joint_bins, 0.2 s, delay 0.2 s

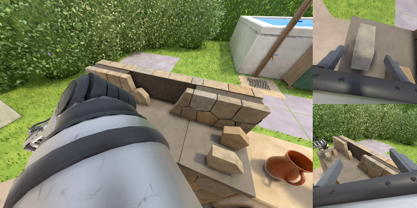R joints 46 36 -6 116 -66 72 -42, 392 -102 1305, 9 99 -7, 94 -7 33, 110. L joints -49 25 72 85 13 -72 -107, -121 741 888, -43 53 -73, 77 63 0, 94. Torso joints 481. Base. Head 63 43. Camera 77 73 1358, 33 65 -69, 89 -45 0

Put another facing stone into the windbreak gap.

128 128 128 128 128 128 128 255 136 136 121 96 126 150 128 217 128 128 128 128 128 128
